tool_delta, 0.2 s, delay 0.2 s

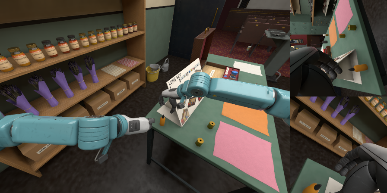R 112 425 388, 0 100 0, -61 0 79, 50, tips 15 14 124, 21 79 125, 4 79 125. L -27 394 270, -6 74 67, -100 0 -9, 56, tips 15 -11 125, 21 -82 125, 4 -82 125. Base. Head -5 42. Camera 596, 0 67 74, 100 0 0

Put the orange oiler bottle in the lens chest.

R500514542499500500501t500500500i500500500m500500500 L500500500500500500501t500500499i500500500m500500500 E501500
